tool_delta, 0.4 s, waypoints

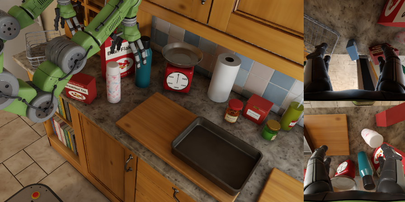R -53 614 912, 0 100 0, -77 0 64, 126, tips 18 -74 147, 18 74 147, -18 74 147, -18 -74 147. L -358 663 1158, 0 100 0, 77 0 -64, 126, tips 18 74 147, 18 -74 147, -18 -74 147, -18 74 147. Camera 903, 5 69 73, 100 -7 0

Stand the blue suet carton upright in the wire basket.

R500500500 L476498518500500487475t500485500i500517500m500517500r500483500
